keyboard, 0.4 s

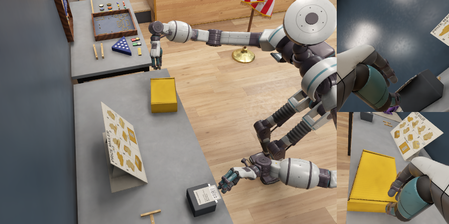R -86 1127 1512, 13 99 -5, -30 -1 -96, 15, tips 22 40 153, 30 76 154, 6 76 154. L 246 1218 636, -70 44 -57, 45 89 13, 25, tips 22 -35 153, 30 -80 154, 6 -81 154. Base. Camera 1303, -1 72 69, 100 2 0

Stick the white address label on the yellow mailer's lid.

R> f1 L> a27 s8
